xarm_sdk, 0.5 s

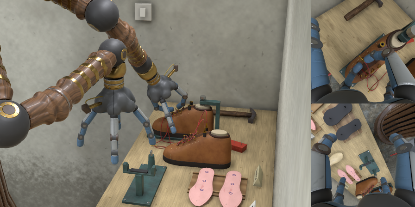R 467 -260 1074, 0 0 -100, 0 100 0, 195, tips 0 -110 179, 109 0 179, 0 109 179, -109 0 179. L 693 332 915, 51 25 -82, 86 -24 46, 14, tips 0 17 163, 144 0 159, 0 -16 162, -144 0 160. Base. Camera 549 -1653 1790, 3 92 -39, 100 -3 -1
right.set_servo_cartesian([467.2, -260.2, 1073.8, 179.9, -0.1, 180.0])
right.set_gripper_position(850)
right.move_thumb(0.0, -109.6, 178.9)
right.move_index(109.4, 0.0, 179.0)
right.move_middle(0.0, 109.4, 179.0)
right.move_ring(-109.4, 0.0, 179.0)
left.set_servo_cartesian([692.9, 331.9, 915.3, 150.9, -19.4, 84.9])
left.set_gripper_position(60)
left.move_thumb(0.0, 16.9, 162.6)
left.move_index(143.6, -0.1, 159.5)
left.move_middle(0.0, -16.5, 162.5)
left.move_ring(-143.5, 0.0, 159.9)
base.move(0.0, 0.0, 0.0)

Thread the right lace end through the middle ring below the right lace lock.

right.set_servo_cartesian([467.1, -260.6, 1073.7, 180.0, -0.1, 180.0])
left.set_servo_cartesian([689.9, 335.8, 923.7, 151.7, -12.3, 80.9])
left.set_gripper_position(53)
left.move_thumb(0.0, 15.9, 163.3)
left.move_index(145.6, -0.1, 157.6)
left.move_middle(0.0, -15.9, 163.1)
left.move_ring(-146.6, 0.0, 156.8)
base.move(0.0, -0.1, 0.0)
